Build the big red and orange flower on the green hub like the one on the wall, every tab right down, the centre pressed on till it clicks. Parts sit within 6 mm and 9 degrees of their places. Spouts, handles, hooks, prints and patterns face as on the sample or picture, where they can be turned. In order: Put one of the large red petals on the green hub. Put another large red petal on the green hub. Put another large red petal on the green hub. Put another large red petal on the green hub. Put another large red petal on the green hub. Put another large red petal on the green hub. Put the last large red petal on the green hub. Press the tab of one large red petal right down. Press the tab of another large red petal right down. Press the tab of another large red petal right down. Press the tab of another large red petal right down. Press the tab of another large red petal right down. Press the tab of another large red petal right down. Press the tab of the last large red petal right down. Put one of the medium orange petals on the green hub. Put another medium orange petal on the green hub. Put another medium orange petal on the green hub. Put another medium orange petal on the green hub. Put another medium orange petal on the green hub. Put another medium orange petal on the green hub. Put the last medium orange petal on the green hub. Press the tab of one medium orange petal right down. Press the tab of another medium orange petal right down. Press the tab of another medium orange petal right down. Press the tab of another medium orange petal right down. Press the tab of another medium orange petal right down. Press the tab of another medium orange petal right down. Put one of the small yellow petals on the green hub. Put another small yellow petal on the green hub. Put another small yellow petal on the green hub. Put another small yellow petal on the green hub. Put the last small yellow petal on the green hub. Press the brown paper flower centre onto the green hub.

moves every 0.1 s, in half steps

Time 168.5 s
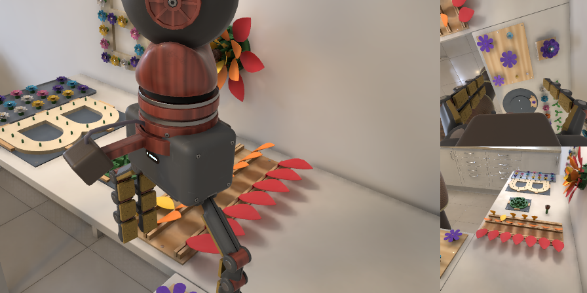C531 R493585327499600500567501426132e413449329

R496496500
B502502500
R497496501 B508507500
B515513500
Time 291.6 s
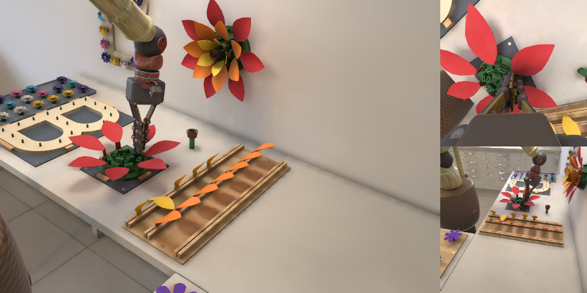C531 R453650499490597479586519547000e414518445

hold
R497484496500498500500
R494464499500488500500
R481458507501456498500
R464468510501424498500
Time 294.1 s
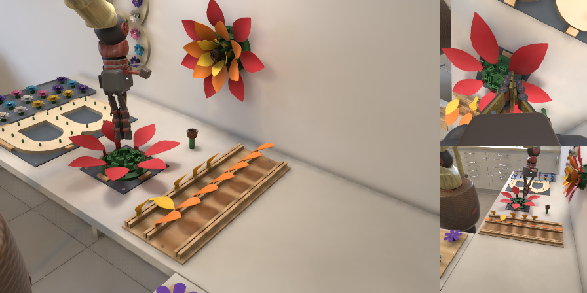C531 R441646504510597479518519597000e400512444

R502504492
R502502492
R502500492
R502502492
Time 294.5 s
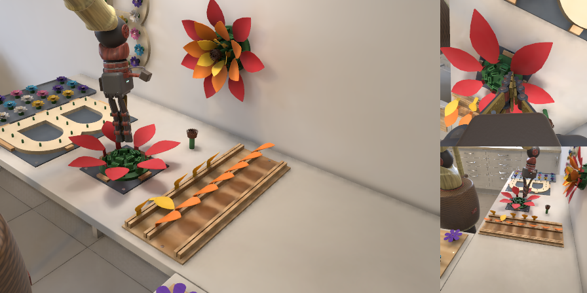C531 R442647503510597480518518597000e401512444

R503504495
R500506496
R500508496
R500510496
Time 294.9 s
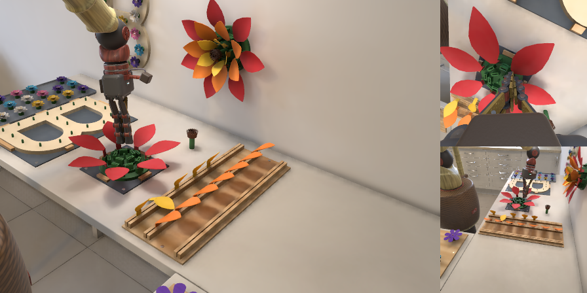C531 R442648503510597480518518597000e401513444

R500510496
R500510496
R500508496
R500508496
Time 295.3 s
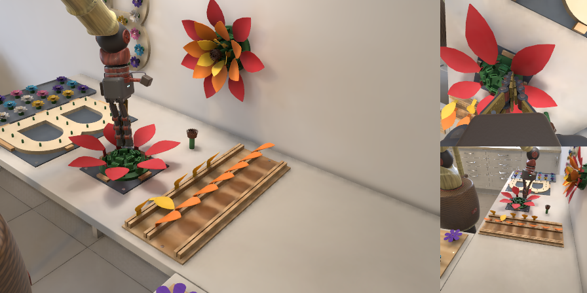C531 R442650503510597480518518597000e402513445

hold
R500506496
hold
Re502512501
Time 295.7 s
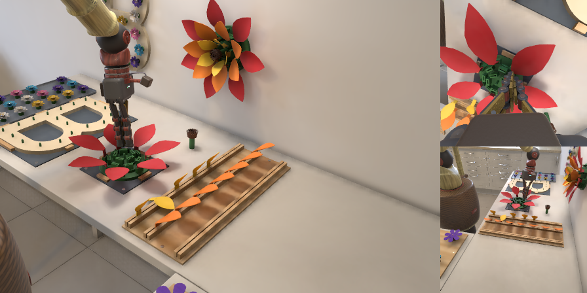C531 R442651503510597480518518597000e402514445

hold
hold
R497482496500496500500
R494462495500488500500
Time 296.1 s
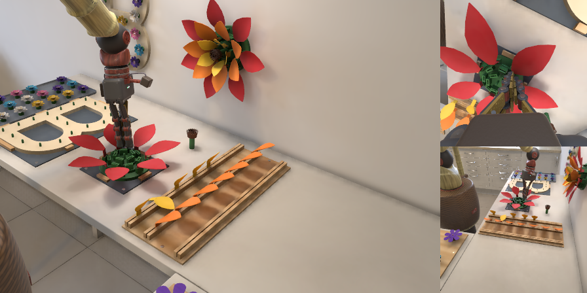C531 R442650503510597480517519597000e401514444

R481456489501456498500
R466468477501424498500
R461480475500410500500
R466486479500414500500
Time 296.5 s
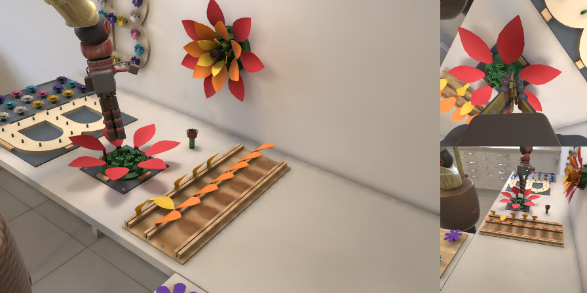C531 R436643499518597487470518594000e394505435

R475490484500432500500
R482494487500450500500
R490496493499472502500
R495496496499490502500
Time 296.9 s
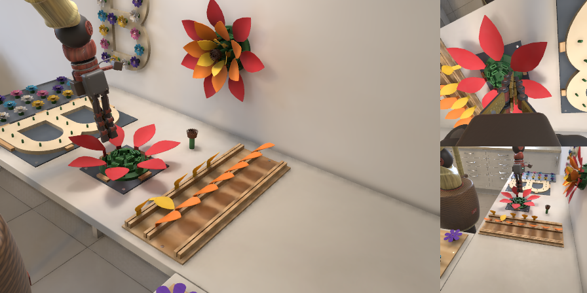C531 R431642497522598495436518575000e390502430

hold
hold
hold
hold
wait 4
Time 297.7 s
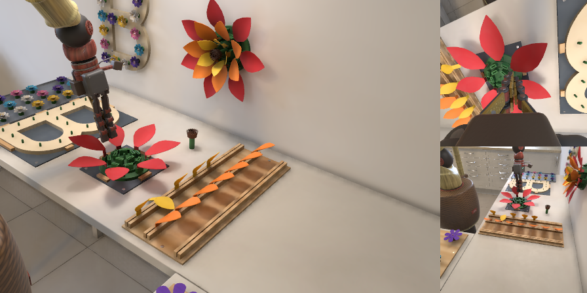C531 R431642497521598495435518574000e390502429

R499502497
R499508497501500498500
R499512497
R499510497
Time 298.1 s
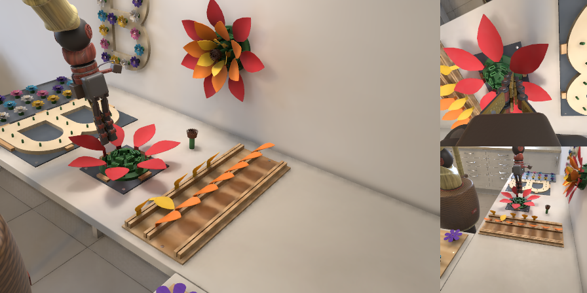C531 R431645497522597495435518574000e390503431

R501508498500500500500
R502508496
R504506497
R504502495
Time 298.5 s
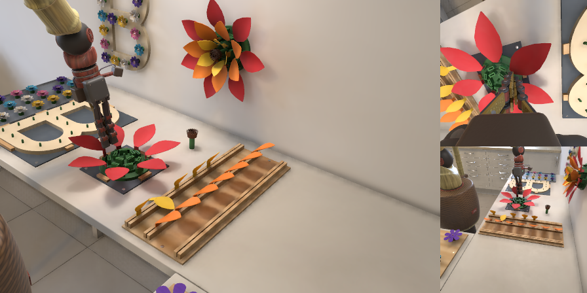C531 R432647497522597495435518574000e391504432

R504500495
R504502495
R504504497
R502506496
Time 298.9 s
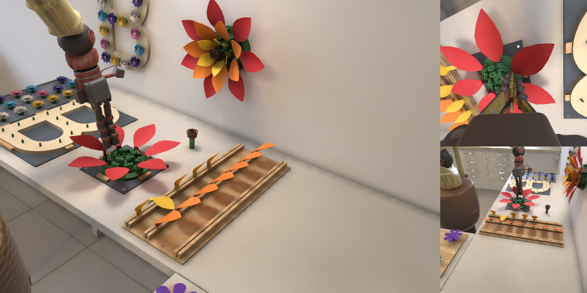C531 R433648497522597495435518574000e392504432

R500508496
R500508496
R499508497
R499510497
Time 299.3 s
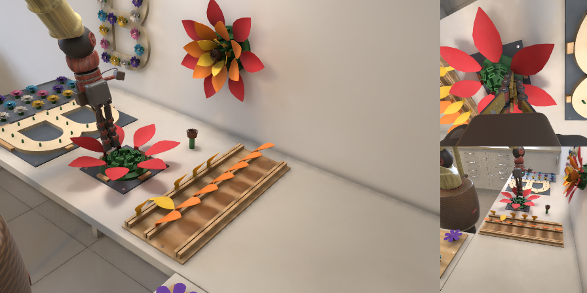C531 R433650497522597495435518574000e392505433

R500510496
R500508496
hold
hold
hold
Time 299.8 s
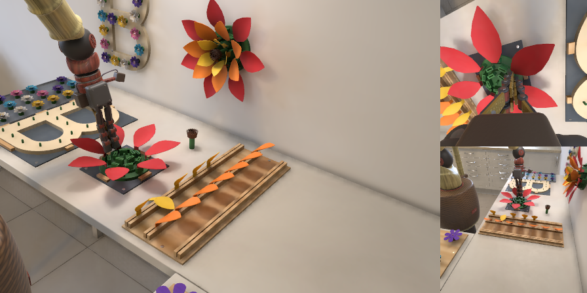C531 R433650497522597495435518574000e392506434

R501484494500506500540
R504462486500516500540
R514450471502544501540
R525454452504574502540
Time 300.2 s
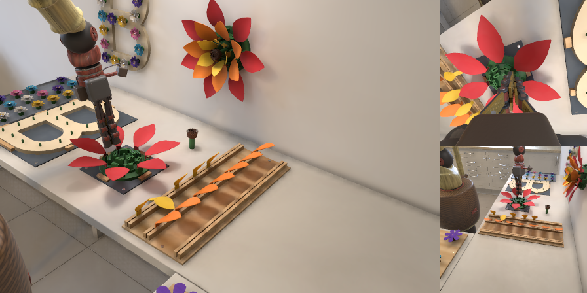C531 R434646495521597493443518580000e392503430

R535462444504590502540
R538468443501596503540
R536472442501596503535
R535474441502598501500
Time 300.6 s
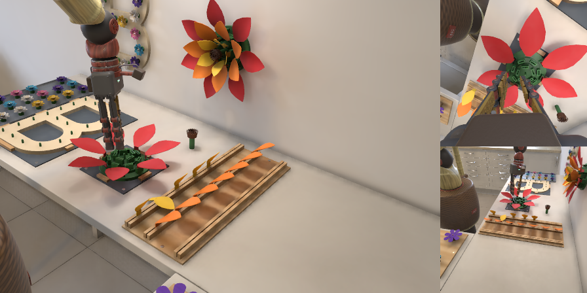C531 R442638482509598483515516598036e397500425

R535476439502598501500
R535480439502596501500
R535486441502596501500
R535488441501596498500
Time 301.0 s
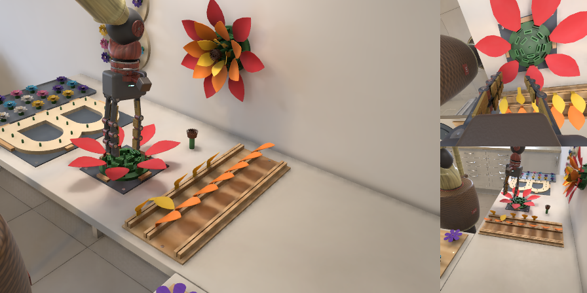C531 R448634471497598483571514569053e402499418

R536490442501596498500
R535492444501596498500
R536496442501596498500
R536498442501596498500
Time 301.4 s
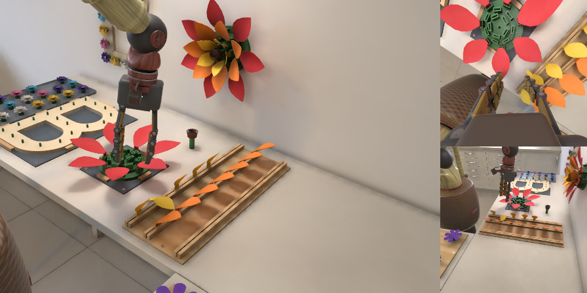C531 R456633459487599490599513503053e406497411

R536498442502596496500
R535496444500596496500
R535496441499596497500
R536496442499596497500
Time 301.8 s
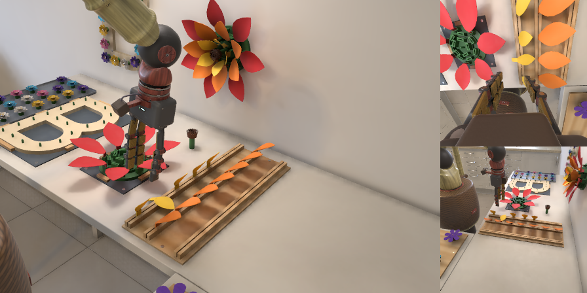C531 R464633447486599501576512436053e407496403

R537498445499596497500
R535498444497596496500
R535496444497598496500
R535496444496596498500
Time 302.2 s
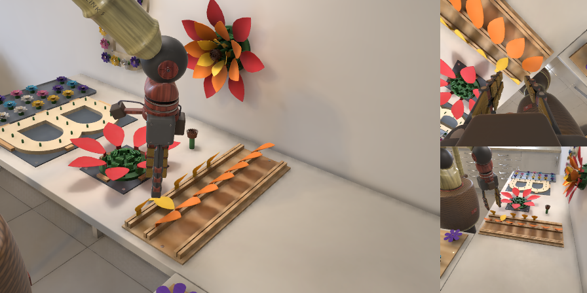C531 R473633435491599509513510401053e406495397

R535496444496594498500
R535498446496592498500
R529498452498582499500
R523502460498568499500
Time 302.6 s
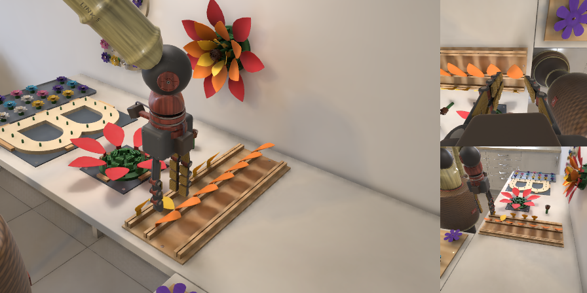C531 R481633422500599511440509421053e407494393

R516510475498546499500
R509518486497526501500
R503514495497512501500
R499504497498504499500
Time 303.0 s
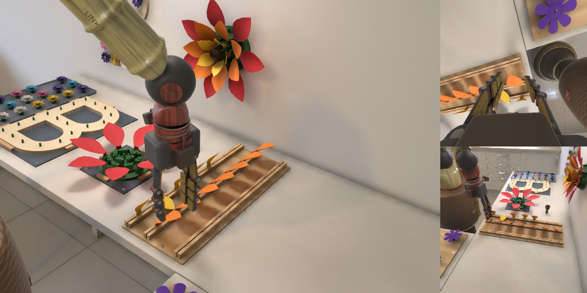C531 R484636418501600509422507437053e410495392

hold
hold
hold
hold
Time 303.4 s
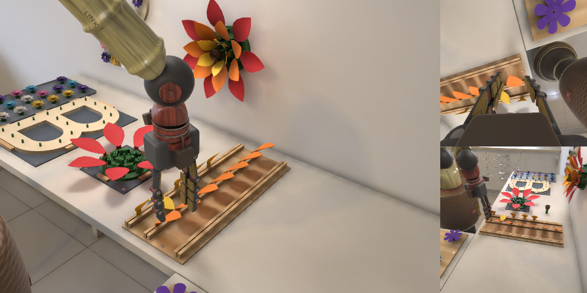C531 R484636418502600509422507438053e409495392

hold
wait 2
R497498501
R496498503
Re492510498
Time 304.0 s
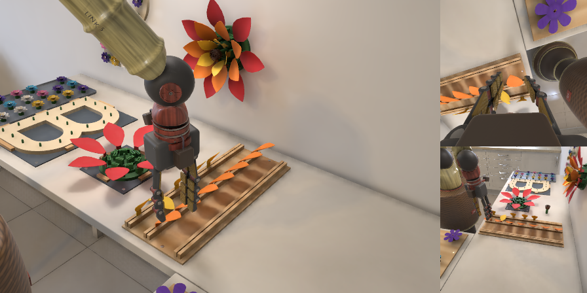C531 R484637418502600509422507438053e409495393

R496496498
hold
hold
hold
hold
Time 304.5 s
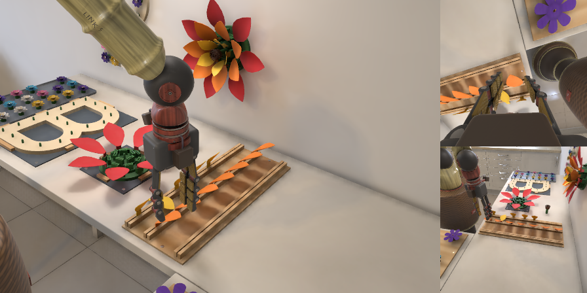C531 R484636418502600509422507438053e409496392

hold
R498510504500502500500
R497524505501502503500
R495530506
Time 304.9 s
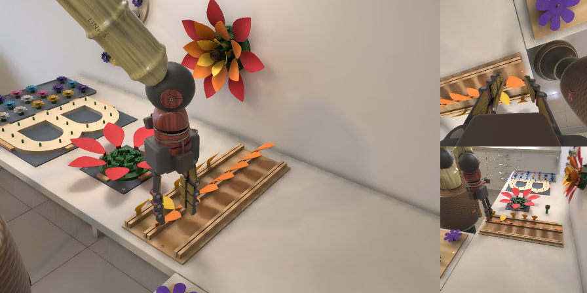C531 R484640419501600509421506439053e411497393

R496530505501500503500
R493524506
R491520505
hold
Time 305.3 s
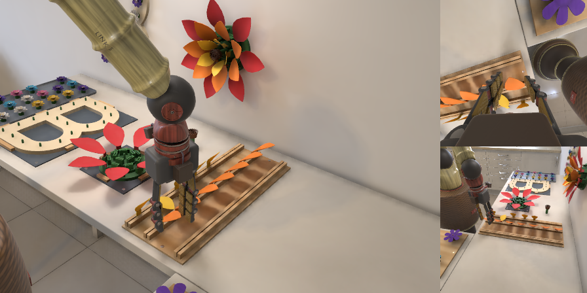C531 R483646420500600509421505439053e415499394

R496502500
hold
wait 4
R498496499500500500481
hold
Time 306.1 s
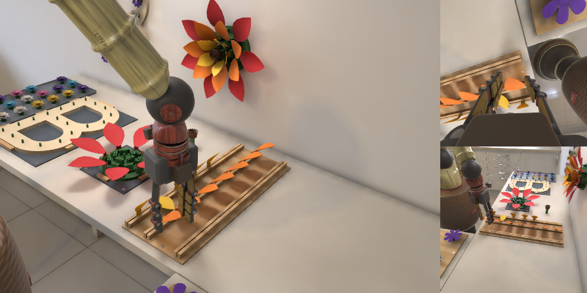C531 R483646420500600509421506439053e415500395

hold
hold
hold
hold
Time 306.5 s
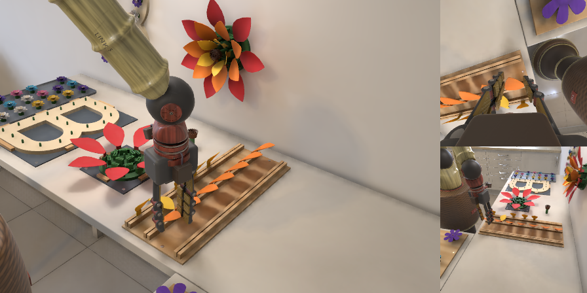C531 R483646420500600509421506439045e415500395

hold
hold
hold
hold
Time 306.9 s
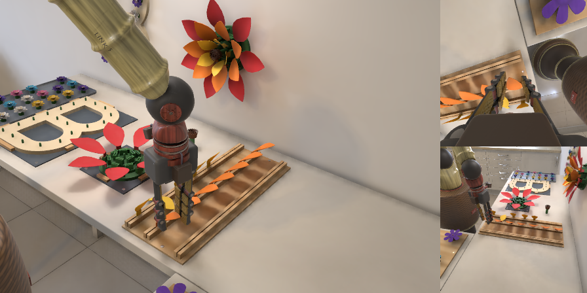C531 R483646420500600509421506439036e415500395

hold
hold
R494476499500492500500
R488454501500480500500
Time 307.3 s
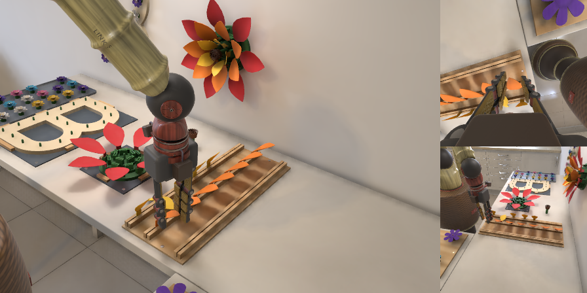C531 R482643420499600510424506435035e414499394

R471446506499452497500
R454452509499422497500e455484496
R447456513500406500497e457488497
R447460515500402500509
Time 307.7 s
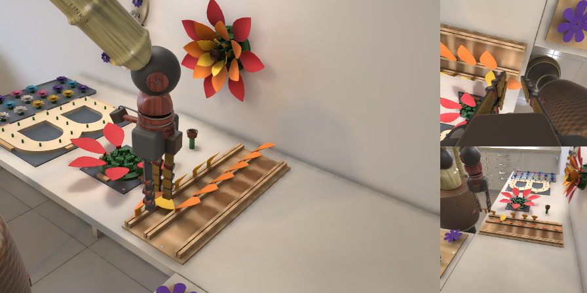C531 R473633423496600508473507404035e403495393

R450464516500400500500
R450468516500400500500
R451474519500400500500
R452478522500400500490
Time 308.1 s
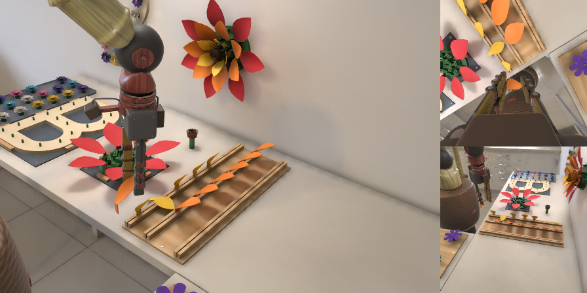C531 R464627426493600504537507408035e394492392

R455482525501400503509
R459484527501400503500
R461488530502402501500
R461490530502402501490
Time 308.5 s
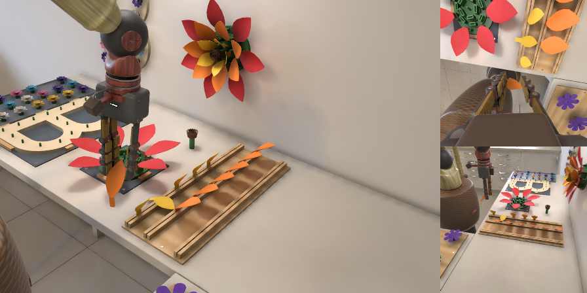C531 R454624433491600497594507467034e390491393

R462494533501402503500
R464498534501400503500
R467500537501400503500
R467500537502402501510
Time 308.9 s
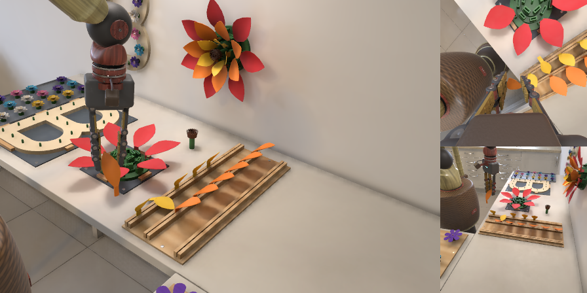C531 R447624440493599492594509532033e387490395

R468502540501402503500
R470504541501402503500
R474506545501402503500
R476506546501400503500
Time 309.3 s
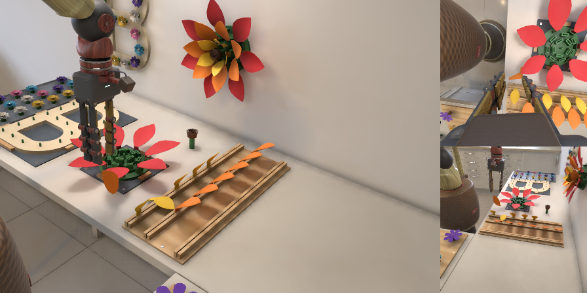C531 R440626451500599489538510592044e386491398

R478508551501400503493
R479510554501402503500
R481514555499404502500
R483514554500406500500
